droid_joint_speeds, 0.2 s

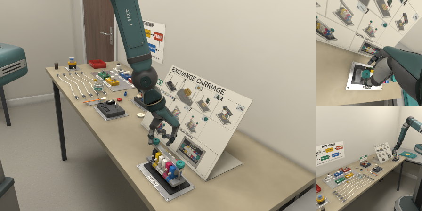R joints 75 56 107 -8 0, 202 -484 94, -6 21 -98, 25 -94 -22, 31, tips 4 14 124, 15 76 125, 6 43 74. Torso joints 836. Base. Camera -478 -529 541, 90 8 -42, 12 -99 7

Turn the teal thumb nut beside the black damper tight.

[-0.08, 0.05, -0.14, 0.10, 0.01, 0.66, 0.024, -0.001, 0.002, 0.000, 0.000, 0.000, 0.000, 0.000, 0.000, 0.000, 0.000, 0.000, 0.00]
